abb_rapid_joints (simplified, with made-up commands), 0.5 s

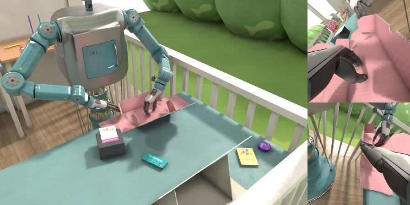R joints 48 53 -82 118 70 -44 -12, 289 -117 795, -24 3 -97, 28 96 -4, 28, tips 55 104 74, 27 143 97, 5 151 105. L joints 22 35 -35 101 64 -64 -46, 406 142 778, 1 -4 -100, -26 97 -4, 36, tips 15 -21 124, 21 -72 125, 4 -72 125. Torso joints 318. Base. Camera 1408 -536 1628, -69 48 -55, 58 81 -2
T_ROB_R: MoveAbsJ [48.2,53.3,-81.8,118.2,70.4,-44.3,-12.1], v10, fine, tool0;
T_ROB_R: g_MoveTo 28.3;
T_ROB_R: Set_thumb [55.3,103.8,74.3];
T_ROB_R: Set_index [26.7,143.4,96.5];
T_ROB_R: Set_middle [5.4,150.8,104.6];
T_ROB_L: MoveAbsJ [22.2,34.7,-34.7,101.1,64.2,-64.5,-45.9], v10, fine, tool0;
T_ROB_L: g_MoveTo 35.8;
T_ROB_L: Set_thumb [15.1,-21.4,124.2];
T_ROB_L: Set_index [21.2,-72.1,125.2];
T_ROB_L: Set_middle [4.1,-72.3,125.0];
Set_torso [317.6];
Set_base [0.0,0.0,0.0];

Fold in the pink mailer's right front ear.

T_ROB_R: MoveAbsJ [52.8,41.8,-80.1,108.3,85.6,-56.0,-3.4], v150, fine, tool0;
T_ROB_R: g_MoveTo 29.8;
T_ROB_R: Set_thumb [54.5,103.7,74.4];
T_ROB_R: Set_index [27.2,143.8,96.1];
T_ROB_R: Set_middle [3.6,154.1,100.4];
T_ROB_L: MoveAbsJ [21.5,34.6,-34.6,99.9,65.0,-63.4,-47.5], v10, fine, tool0;
T_ROB_L: g_MoveTo 36.5;
T_ROB_L: Set_thumb [15.7,-21.3,124.6];
T_ROB_L: Set_index [21.2,-72.4,125.2];
T_ROB_L: Set_middle [4.0,-72.6,125.1];
Set_base [0.0,0.1,0.0];
